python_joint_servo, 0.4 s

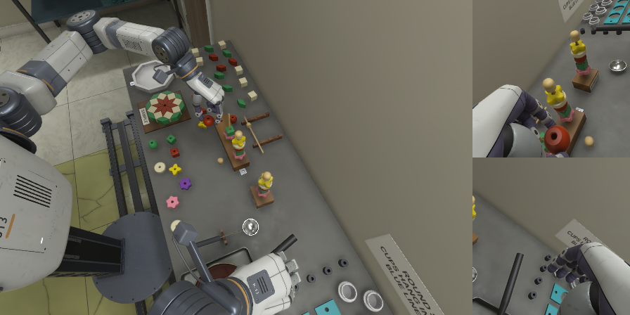R joints 100 52 -81 107 -104 78 -135, 574 -199 278, 0 0 -100, 98 20 0, 70, tips 15 5 124, 21 89 126, 4 90 126, -12 90 121, -28 92 108. L joints 76 68 -67 111 92 -61 19, 525 236 196, -11 -23 -97, -89 45 0, 19, tips 15 -21 125, 15 -67 126, 7 -44 67, -10 -41 59, -21 -41 54. Torso joints 665. Camera 536 -194 773, 7 44 -89, 98 -18 -1
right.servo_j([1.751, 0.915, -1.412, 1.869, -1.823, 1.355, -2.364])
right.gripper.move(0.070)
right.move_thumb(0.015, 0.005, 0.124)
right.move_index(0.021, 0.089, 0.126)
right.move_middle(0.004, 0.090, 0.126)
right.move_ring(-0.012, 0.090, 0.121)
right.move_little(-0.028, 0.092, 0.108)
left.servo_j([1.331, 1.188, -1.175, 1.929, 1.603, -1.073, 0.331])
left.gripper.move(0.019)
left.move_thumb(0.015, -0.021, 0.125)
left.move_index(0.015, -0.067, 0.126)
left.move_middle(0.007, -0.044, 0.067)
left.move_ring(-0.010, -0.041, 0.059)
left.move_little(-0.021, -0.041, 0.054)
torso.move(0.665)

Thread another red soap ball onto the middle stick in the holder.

right.move_thumb(0.015, 0.005, 0.125)
left.servo_j([1.395, 1.005, -1.124, 1.555, 1.721, -1.219, 0.034])
left.gripper.move(0.004)
left.move_thumb(0.015, -0.027, 0.124)
left.move_index(0.016, -0.061, 0.125)
left.move_ring(-0.010, -0.041, 0.060)
left.move_little(-0.021, -0.041, 0.053)
